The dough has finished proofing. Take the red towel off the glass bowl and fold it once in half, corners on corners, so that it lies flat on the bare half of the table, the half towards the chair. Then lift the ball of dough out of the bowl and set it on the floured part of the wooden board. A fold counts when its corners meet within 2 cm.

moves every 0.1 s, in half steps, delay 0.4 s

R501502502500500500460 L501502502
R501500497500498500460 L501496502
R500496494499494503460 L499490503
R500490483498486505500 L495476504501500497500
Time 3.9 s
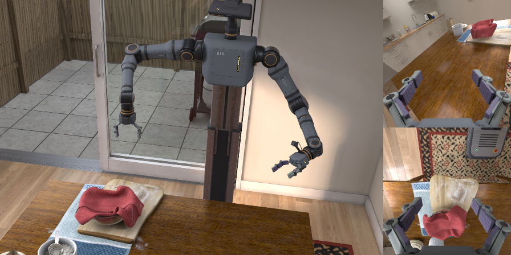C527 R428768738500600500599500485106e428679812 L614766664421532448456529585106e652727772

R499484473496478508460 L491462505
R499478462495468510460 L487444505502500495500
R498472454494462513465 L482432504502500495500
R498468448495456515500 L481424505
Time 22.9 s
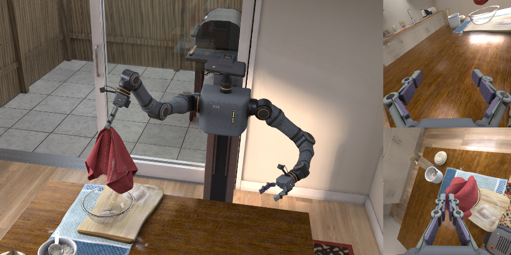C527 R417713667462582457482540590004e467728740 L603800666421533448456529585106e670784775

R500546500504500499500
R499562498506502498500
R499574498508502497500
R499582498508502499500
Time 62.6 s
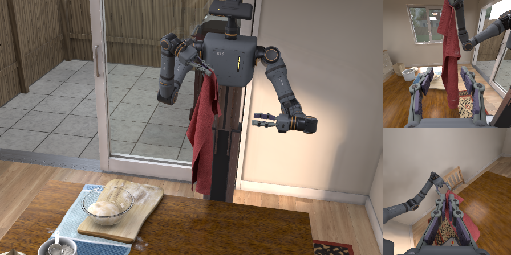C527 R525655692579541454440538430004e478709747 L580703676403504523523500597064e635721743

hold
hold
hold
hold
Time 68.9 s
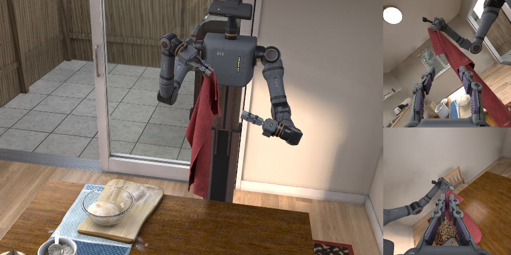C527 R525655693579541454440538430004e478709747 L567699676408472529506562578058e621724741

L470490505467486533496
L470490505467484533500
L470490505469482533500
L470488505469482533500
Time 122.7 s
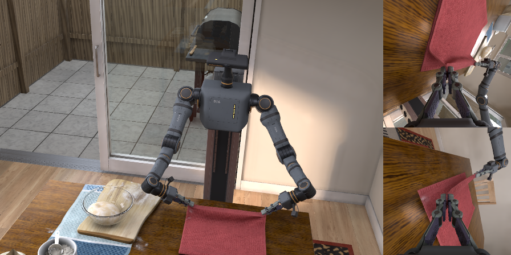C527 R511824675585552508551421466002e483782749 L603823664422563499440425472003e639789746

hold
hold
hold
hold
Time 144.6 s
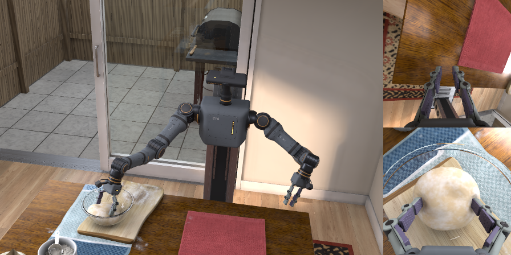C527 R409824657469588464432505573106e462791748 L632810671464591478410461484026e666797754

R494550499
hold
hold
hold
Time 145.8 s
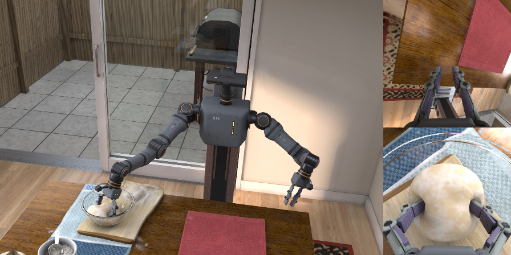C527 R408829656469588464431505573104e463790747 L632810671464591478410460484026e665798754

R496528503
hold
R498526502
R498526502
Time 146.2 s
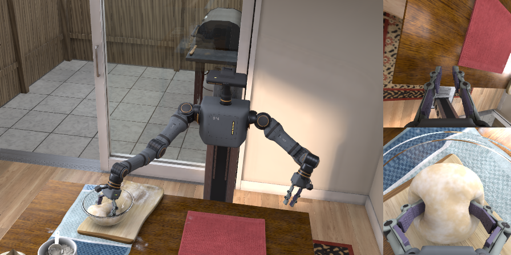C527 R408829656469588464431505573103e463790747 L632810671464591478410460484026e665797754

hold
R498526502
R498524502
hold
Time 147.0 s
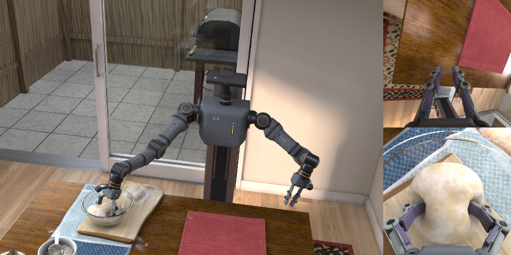C527 R408829656469588464431505573100e463791748 L632810671464591478410461484026e665797754

hold
R496524503502500500490
hold
hold
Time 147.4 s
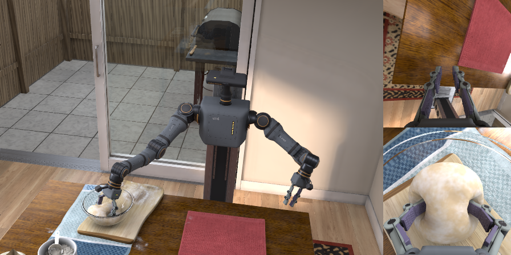C527 R408829656469588464431505573099e463791748 L632810671464591478410461484026e665797754

R496524503502500498490
R496524503502500498490
R496524503504500497490
R496524503504500499490
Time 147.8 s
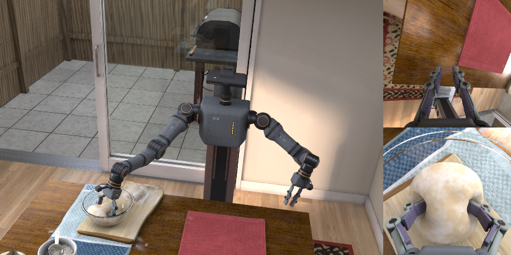C527 R408829656469588464431505572097e463791748 L632810671464591478410461484026e665797754

R496526503504500499490
hold
R496526501
hold
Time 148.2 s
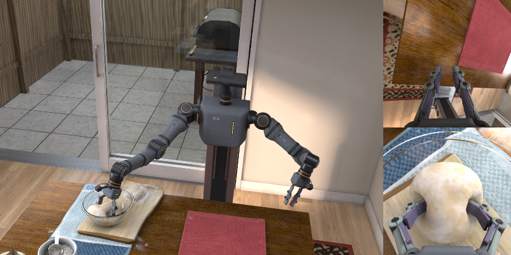C527 R408829656469588464431506572094e462791748 L632810671464591478410461484026e665797754

hold
hold
hold
hold
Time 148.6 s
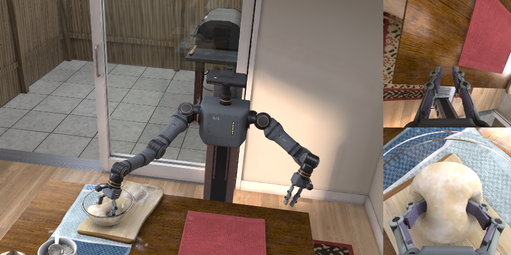C527 R408829656469588464431505572093e463791748 L632810671464591478410461484026e665797754

R498524502
hold
R498522502
hold
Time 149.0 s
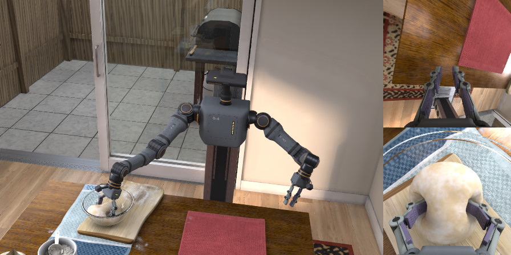C527 R408829656469588464431505572092e463791748 L632810671464591478410460484026e665797754

hold
R496522503502500500490
hold
hold
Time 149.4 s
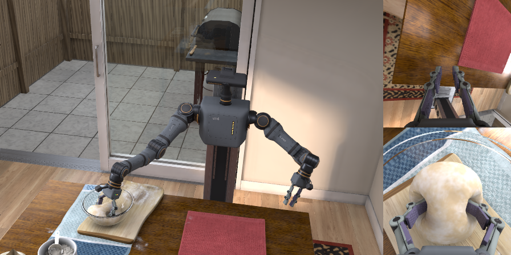C527 R408829656469588464431505572092e463791748 L632810671464591478410461484026e665797754

R496522503502500498490
R496522503502500498490
R496522503502500500490
R496522503502500500490
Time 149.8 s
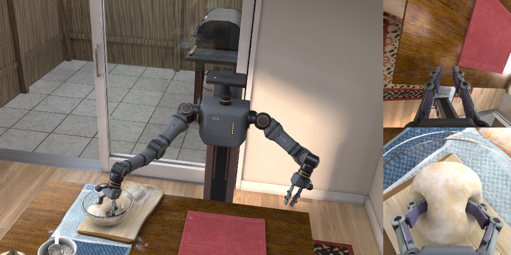C527 R408829657469588464431505572090e463791748 L632810671464591478410460484026e665797754

R498524502502500500490
R496524501504500499490
R496524501504500499490
hold
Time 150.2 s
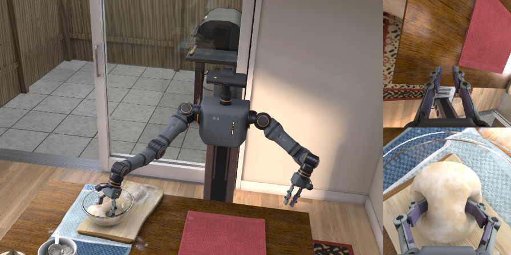C527 R408828657469588464431506572087e462792748 L632810671464591478410461484026e665797754

hold
R496524503
hold
hold
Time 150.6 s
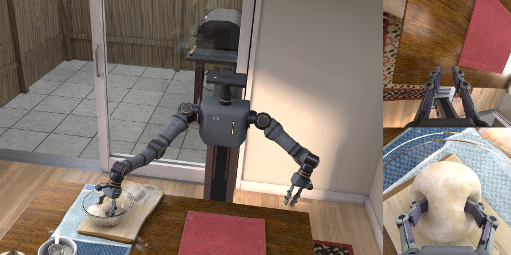C527 R408828657469588464431505572084e462791748 L632810671464591478410460484026e665797754

R496524503502502498490
hold
hold
hold
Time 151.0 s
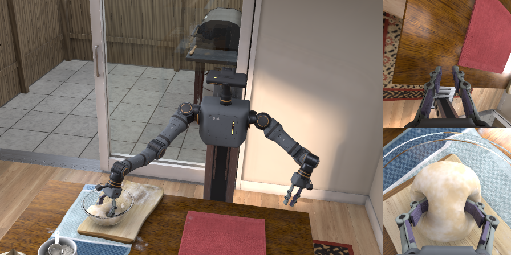C527 R408828657469588464431505572084e462792748 L632810671464591478410460484026e665797754

R496524501504500499490
R496526501504500499490
R496526501504500499490
R496526501502500500490
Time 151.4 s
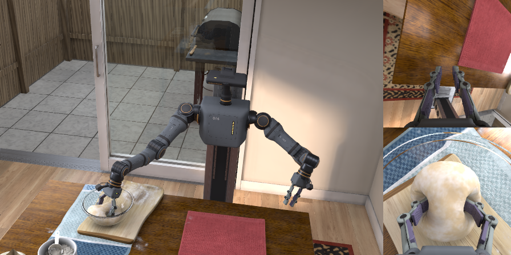C527 R408828657469588464431506572082e462792749 L632810671464591478410460484026e665797754

R496526501502500500490
R496528501502500500490
R496528501504500497490
hold
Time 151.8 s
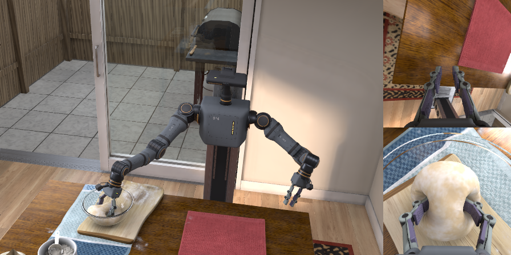C527 R409828657469588464431505572078e462792748 L632810671464591478410460484026e665797754

hold
hold
hold
R496528499
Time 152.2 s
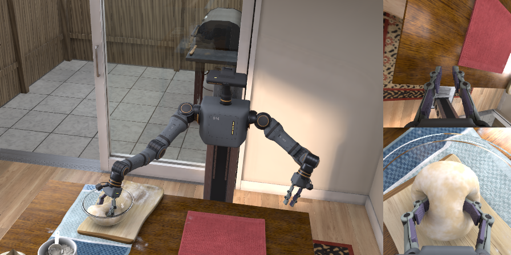C527 R409827657469588464431506572076e462792749 L632810671464591478410460484026e665797754

hold
R496526499
R496526501502502500490
hold
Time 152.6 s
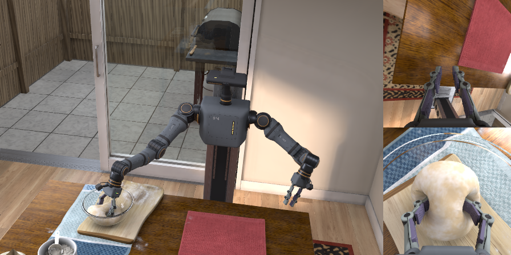C527 R409828657470588464431506572076e462792749 L632810671464591478410460484026e665797754

R496526501
R496524501504500499490
R496524499504500499490
R496524499504500499490
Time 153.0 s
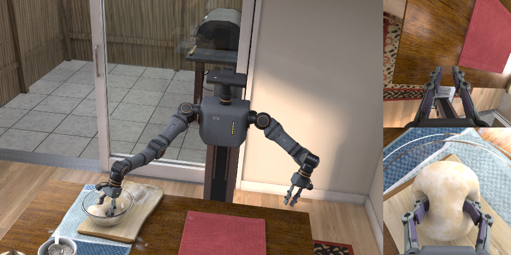C527 R409827657469588464431506572075e462792748 L632810671464591478410460484026e665797754

R496526499504500499490
R496526499504500499490
R494526499502500500490
R494526499502500498490
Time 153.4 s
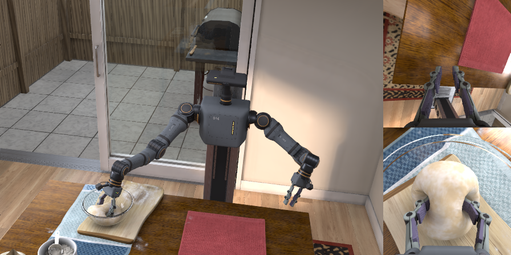C527 R409827657469588464431506572071e462792749 L632810671464591478410460484026e665797754

R494526499502500498490
R494526499504500499490
R494528499504500499490
R496534501504500499490
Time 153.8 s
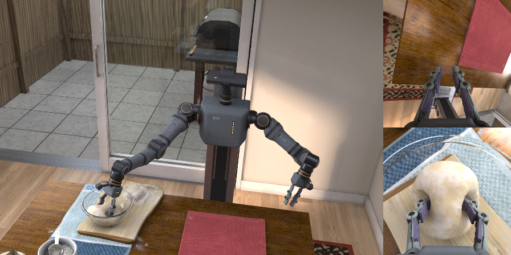C527 R409826657469588464431505572067e462791748 L632810671464591478410460484026e665797754

R496528501504500497490
R494528501504500497490
R494530501504500497490
R494530501504500499490
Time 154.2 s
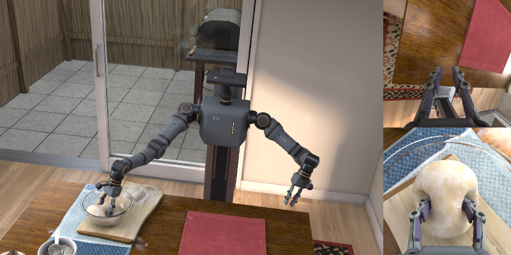C527 R409826657469588464431505572062e462791748 L632810671464591478410460484026e665797754

R494530501502500500490
R494530499502500500490
R494530499504500497490
R494530499504500497490
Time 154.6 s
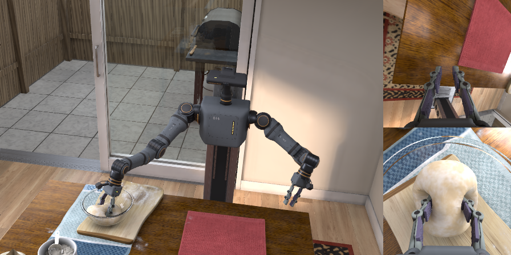C527 R409825657469588464431506572056e462791748 L632810671464591478410460484026e665797754

R494532499504500497490
R492532502502500500490
R492532502502500500490
R492532502504500497490
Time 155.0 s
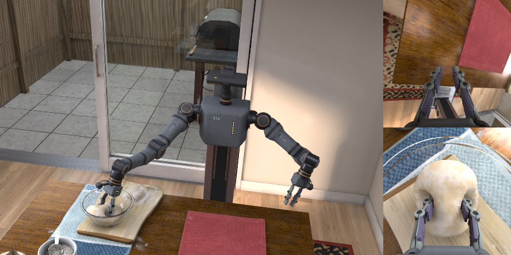C527 R409825657469588464431505572051e462791748 L632810671464591478410460484026e665797754

R492532502504500497490
R492532502504500497490
R492534502504500497490
R492532502
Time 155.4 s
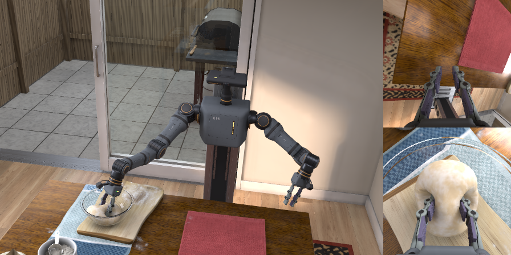C527 R409825657469588464431505572046e462792748 L632810671464591478410460484026e665797754

R492526500
R492518500
R492506500
R492492500502500500490
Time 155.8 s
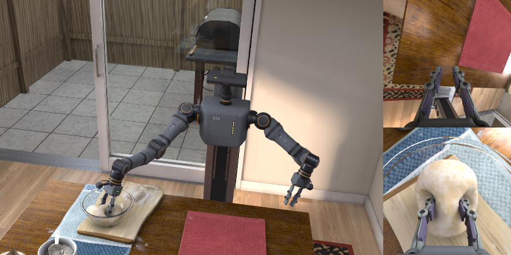C527 R409825657469588464431506572044e462791748 L632810671464591478410460484026e665797754

R492476502
R492458502500500500490
R495432503498500500490
R499402506498500502490
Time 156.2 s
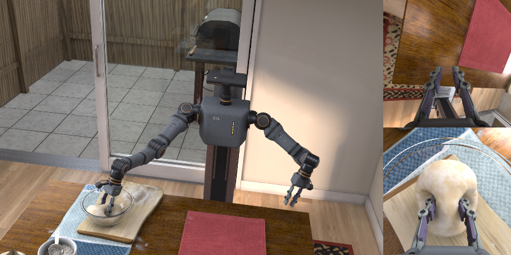C527 R409824657470589465431505572042e462790748 L632810671464591478410461484026e665797754

R502382510496500503490
R506376511498500502490
R509374513
R509380513
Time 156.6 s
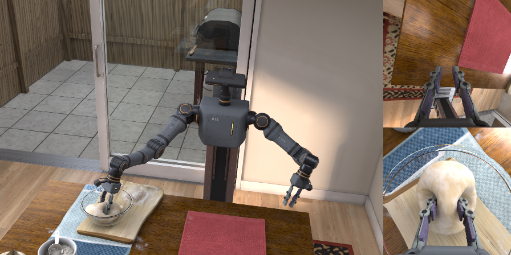C527 R408819657471589466431505572037e462789747 L631810670465591478409461484026e665797754

R506396511
R506420511 L501502504
R506450509498500500490
hold
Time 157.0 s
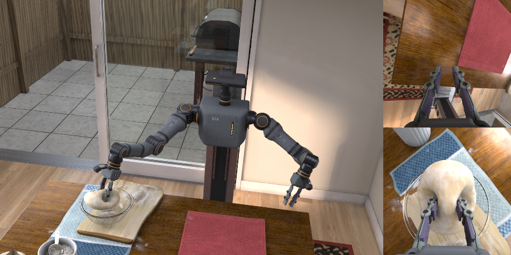C527 R408800658470589466431505572035e461782745 L632810670465591478409461484026e666797755

R503488505
hold
hold
R503494504498500500490
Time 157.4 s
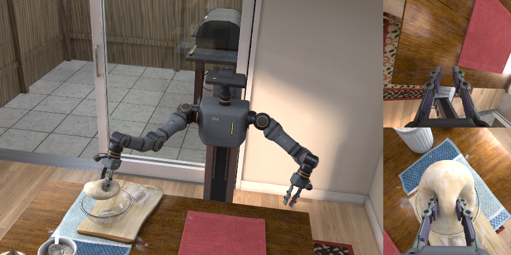C527 R409788659470589466431505572033e461775743 L631810670465591478409461484026e666797755

R503494505
R507496513
R515496526496500499500
R528496547493498495500
R538496568489498494504
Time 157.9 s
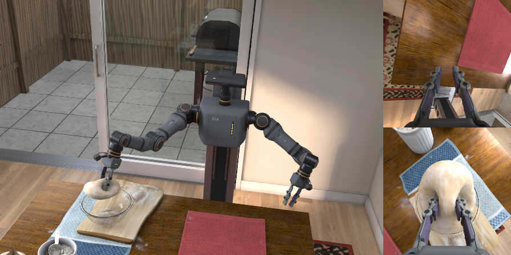C527 R409788659470589465431505572031e461775743 L631810670465591478409461484026e666797754

R550496588488496490500
R559498602487496488500
R567498611491494485500
R570498615495494487500
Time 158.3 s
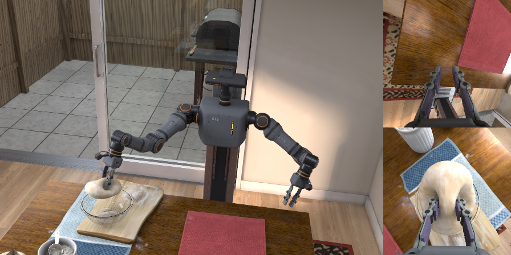C527 R411788661471588464431507572030e460780745 L631810670465591478409461484026e666797754

R572498616499496486500
R572498616504496487500
R572500614508498488500
R569504611512498487500
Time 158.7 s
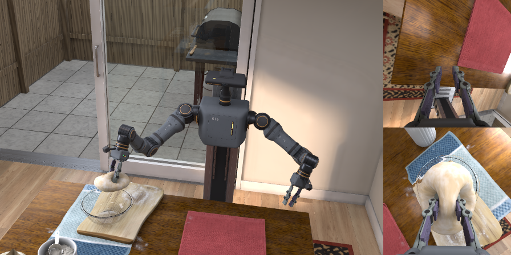C527 R419788676476587456431516570031e451793759 L631810670465591478409461484026e666797754

R561518600516498487500
R552536586518498486500
R538560566520498488500
R526578548518500490500
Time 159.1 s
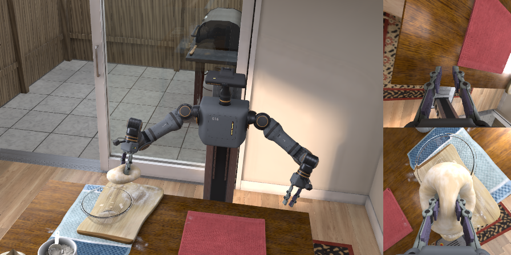C527 R430788693482588456430520569030e439794779 L631810670465591478409461484026e665797754

R516592531515500495500
R511598522512502498500
R507592517509502502500
R505580513505502505500
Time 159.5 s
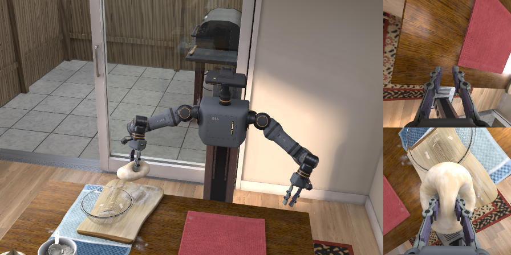C527 R439793707488592464431518570030e431782796 L631810670465591478409461484026e665797754

R504564509
R504550507501500504500
R503538505
R503528505500500502500
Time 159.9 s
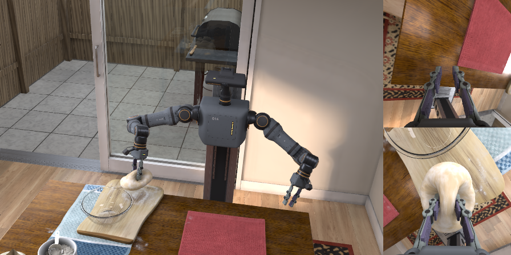C527 R441809711490595471431514571030e430781802 L631810670465591478409461484026e665797754

R503520504500500502500
R503514504
hold
hold
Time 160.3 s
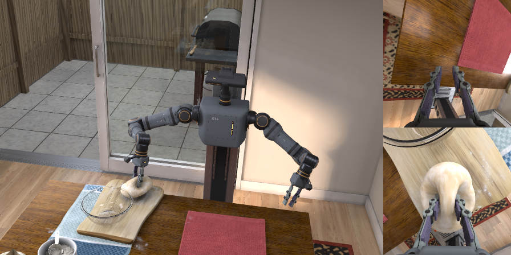C527 R442819711488595473431512572029e431785804 L631810670465591478409461484026e665797754

hold
hold
R501498504
hold
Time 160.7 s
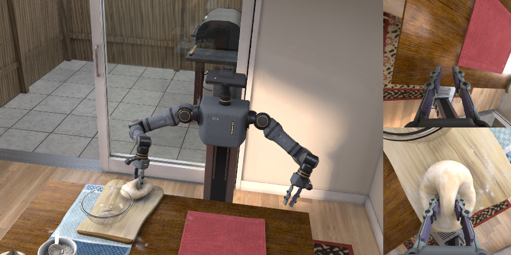C527 R442822711487595473431511572029e432788804 L632810670465591478409461484026e665797754

hold
R498498502
R498502502500500500540
hold
hold
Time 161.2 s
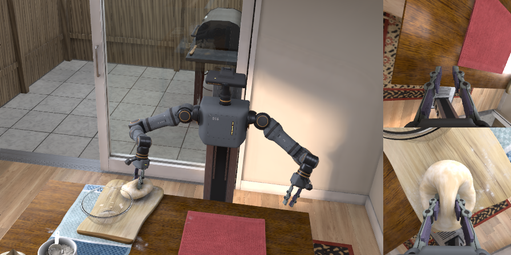C527 R442822711487595473431511572029e432788804 L632810670465591478409461484026e665797754

hold
hold
hold
hold
hold
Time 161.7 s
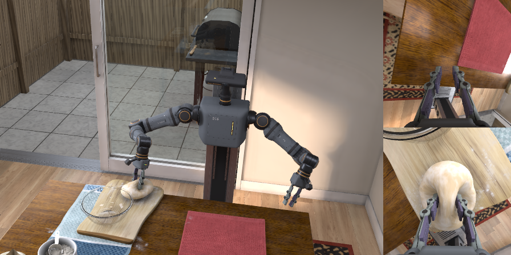C527 R442822711487595473431511572042e432789804 L632810670465591478409461484026e665797754

hold
R499498504
R499494504
R501480506502500498500
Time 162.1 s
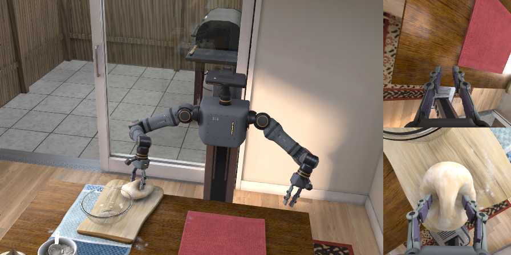C527 R442822711487595473431511572069e432789804 L632810670465591478409461484026e665797754

R501466506501500496500
R501448506501500494500
R501434506498498492500
R498418502496498489500
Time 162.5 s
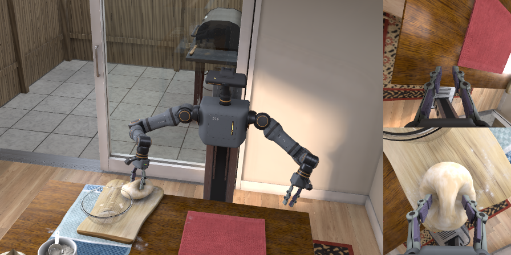C527 R442821711487595473431511572069e432788804 L632810670465591478409461484026e665797754

R497406496495498483500
R494394489490498480500
R491386485487496478500
R489388484484496479500
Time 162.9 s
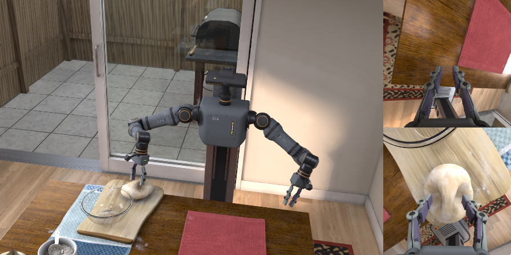C527 R442814712490596474431512572069e431784803 L632810670465591478409461484026e665797754

R491398485482496481500
R494418489485498487500
R495442493488498490500
R497466496
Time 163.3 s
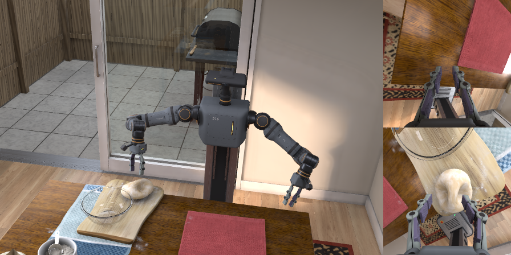C527 R442797710500595469432522570069e429778800 L632810670465591478409461484026e665797754

hold
R500496502
hold
hold
